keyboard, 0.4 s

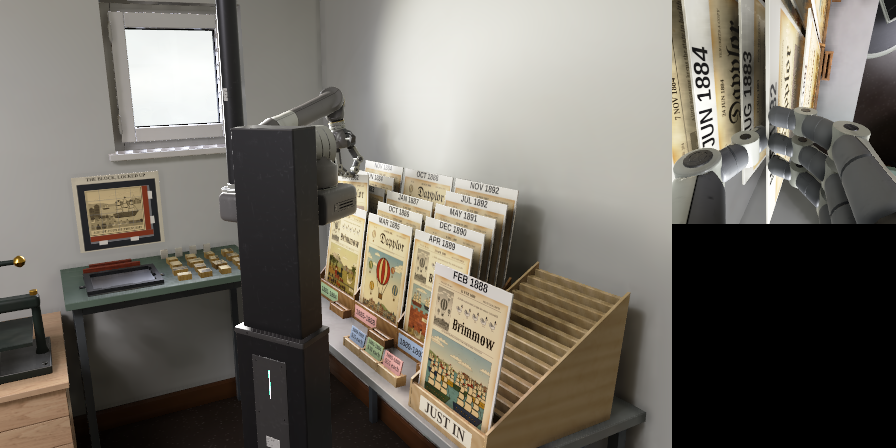R 33 328 2184, 17 98 0, -88 16 -46, 0, tips 0 -27 176, 30 -7 167, 0 -7 167, -30 -7 167. Base. Camera 820, -1 23 97, 100 3 0

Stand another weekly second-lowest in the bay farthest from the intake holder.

> d3 f27 s12 i2
